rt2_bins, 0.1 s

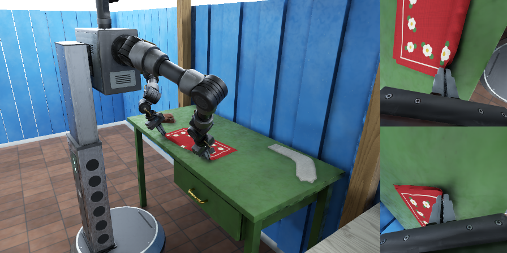R 378 -369 806, 46 20 -87, -88 -5 -48, 3. L 355 30 805, 48 -15 -87, -88 -5 -48, 3. Base. Camera -411 -1321 1448, 54 76 -36, 81 -58 0

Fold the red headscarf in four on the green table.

0 128 128 128 128 128 128 189 128 128 128 128 128 128 190 128 128 128
